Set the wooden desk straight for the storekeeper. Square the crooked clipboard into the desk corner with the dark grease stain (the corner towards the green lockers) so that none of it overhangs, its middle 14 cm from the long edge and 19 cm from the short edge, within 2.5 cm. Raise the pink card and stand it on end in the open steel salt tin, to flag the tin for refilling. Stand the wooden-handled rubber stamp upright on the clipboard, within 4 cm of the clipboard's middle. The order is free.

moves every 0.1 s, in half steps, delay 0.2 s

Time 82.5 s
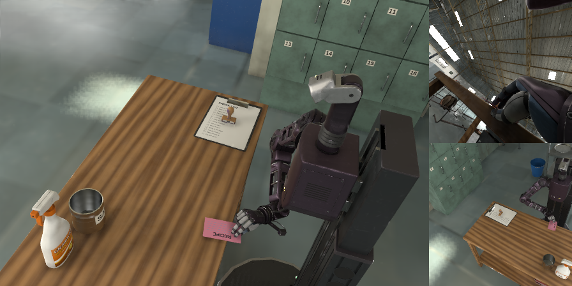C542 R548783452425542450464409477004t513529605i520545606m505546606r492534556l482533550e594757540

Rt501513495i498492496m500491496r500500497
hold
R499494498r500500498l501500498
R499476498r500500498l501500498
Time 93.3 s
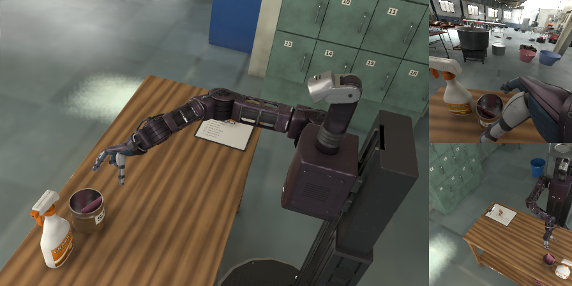C542 R446725456474584452417506555081t513490603i520589604m506590605r492534556l482533550e526696512

hold
R501498498
hold
hold
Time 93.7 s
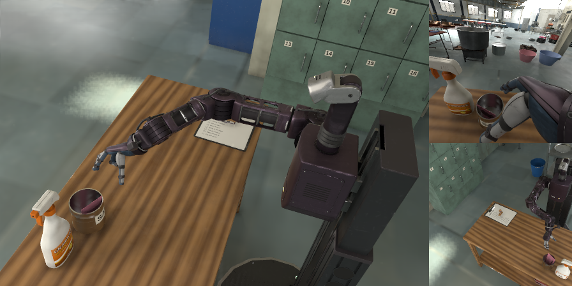C542 R446725456474584452417506555081t513490603i520589604m506590605r492534556l482533550e526696512

hold
hold
hold
hold
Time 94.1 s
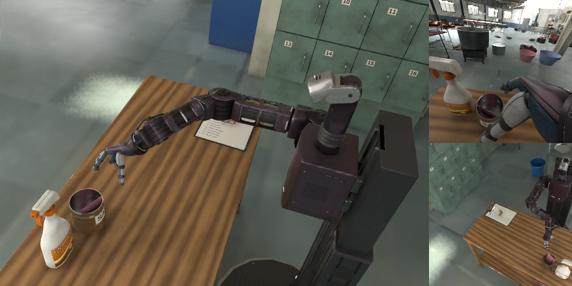C542 R446725456474584452417506555081t513490603i520589604m506590605r492534556l482533550e526696512

done
